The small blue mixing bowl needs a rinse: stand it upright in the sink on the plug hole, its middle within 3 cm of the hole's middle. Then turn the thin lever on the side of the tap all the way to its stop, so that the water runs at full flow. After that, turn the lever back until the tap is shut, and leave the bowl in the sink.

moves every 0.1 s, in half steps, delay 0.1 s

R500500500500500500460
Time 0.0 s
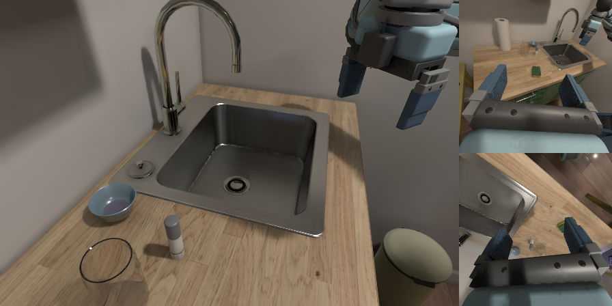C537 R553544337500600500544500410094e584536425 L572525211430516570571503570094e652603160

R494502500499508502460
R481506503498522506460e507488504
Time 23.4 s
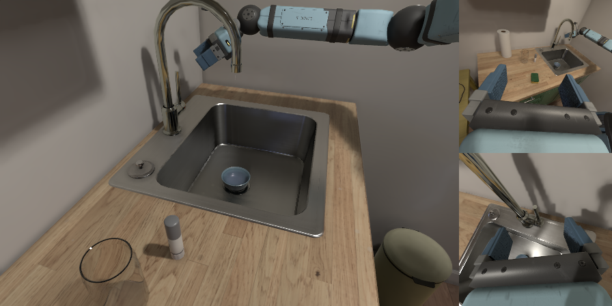C537 R477563450419556483483506598094e610537427 L572504211430516570571503570094e652583159

hold
hold
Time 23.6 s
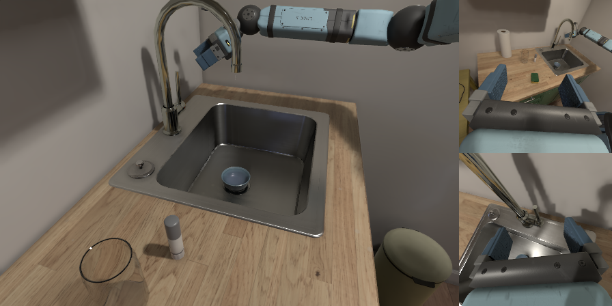C537 R477563450419556483483506598094e610537427 L572504211430516570571503570094e652583159

hold
hold
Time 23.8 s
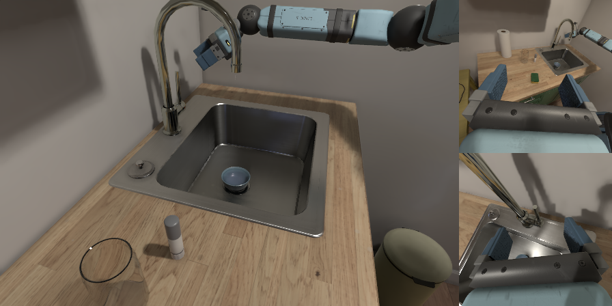C537 R477563450419556483483506598094e610537427 L572504211430516570571503570094e652583159

hold
hold
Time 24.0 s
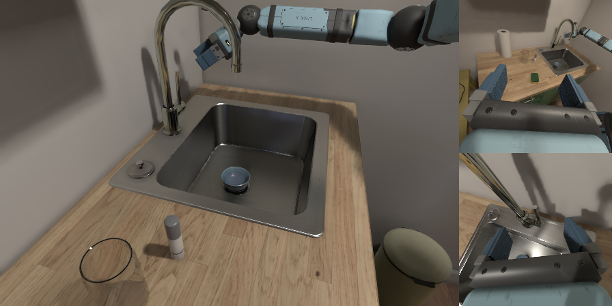C537 R477563450419556483483506598094e610537427 L572504211430516570571503570094e652583159

done
